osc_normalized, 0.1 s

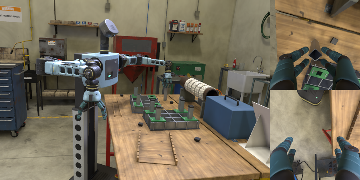R 274 -507 213, 0 0 -100, 91 41 0, 112, tips 19 -64 131, 19 64 131, -19 64 131, -19 -64 131. L 394 639 149, 0 0 -100, 72 -70 0, 31, tips 19 24 131, 19 -24 131, -19 -24 131, -19 24 131. Base. Camera 820 -1365 619, -34 91 -25, 93 37 6

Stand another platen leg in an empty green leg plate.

[0.000, 0.000, 0.000, 0.000, 0.000, 0.000, -1.00, 0.000, 0.000, 0.000, 0.000, 0.000, 0.000, 0.000, 0.000, 0.000, 0.000, 0.000, 0.000, 0.002, 0.002, -0.055, 0.000, 0.000, 0.000, 0.62, 0.000, 0.000, 0.000, 0.000, 0.000, 0.000, 0.000, 0.000, 0.000, 0.000, 0.000, 0.000, 0.000, 0.000, 0.000]
